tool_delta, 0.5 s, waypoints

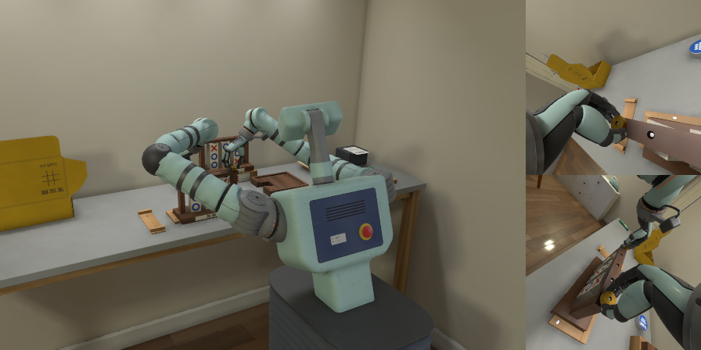R -99 556 1629, 0 100 -1, -92 0 -39, 20, tips 11 24 104, 18 57 105, 3 57 105. L -284 557 1523, 0 100 0, 99 0 -14, 20, tips 13 -24 104, 17 -57 105, 3 -55 105. Base. Camera 1526, 1 34 94, 100 -2 0

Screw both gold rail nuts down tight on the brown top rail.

R500502500500499583484t502510498i500492498m500496499 L500499501500500618484t501489497i500508498m500504499 B500500500
